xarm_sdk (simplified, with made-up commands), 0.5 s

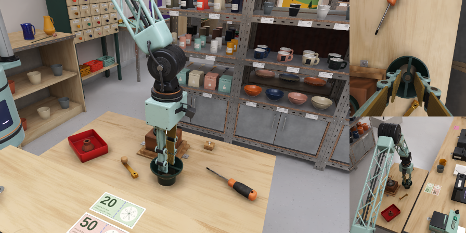R 862 115 880, 0 0 -100, 0 -100 0, 36. Base. Camera 1168 -457 1417, -38 78 -49, 89 45 2
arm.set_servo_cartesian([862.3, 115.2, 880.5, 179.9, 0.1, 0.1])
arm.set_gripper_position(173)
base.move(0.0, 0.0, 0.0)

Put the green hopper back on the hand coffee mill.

arm.set_servo_cartesian([862.3, 115.2, 886.6, 179.9, 0.0, 0.1])
arm.set_gripper_position(0)
base.move(0.1, 0.1, 0.0)
